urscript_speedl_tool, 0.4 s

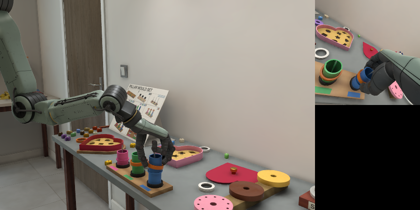R -13 359 945, 6 100 2, 94 -6 33, 44, tips 20 23 149, 31 88 150, 8 86 149, -14 51 69. Base. Camera 1262, 0 17 98, 100 1 0

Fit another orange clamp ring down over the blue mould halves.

speedl(in_tool([0.000, 0.000, 0.000, 0.00, 0.00, 0.00]), a=5)
rq_move(143)
set_thumb([0.000, -0.013, 0.001])
set_index([0.000, 0.010, 0.001])
set_middle([0.000, 0.009, -0.001])
set_ring([0.000, 0.000, 0.000])
set_base([0.000, 0.000, 0.000])
